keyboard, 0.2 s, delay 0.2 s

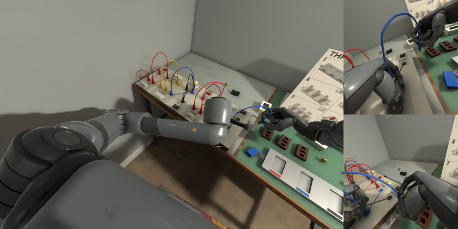R 368 434 309, -74 64 22, 28 -1 96, 0, tips 17 35 108, 25 56 109, 6 45 63, -14 42 57. L 234 465 298, 21 97 -10, -49 2 -87, 0, tips 14 -45 102, 23 -39 103, 6 -44 66, -13 -40 59. Base. Head 28 52. Camera 1333, 0 79 62, 100 0 0

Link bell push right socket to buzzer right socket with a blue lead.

L> a1 r8 thumb -4 21 10 index 2 -22 11 middle 0 -1 7 ring 0 1 6
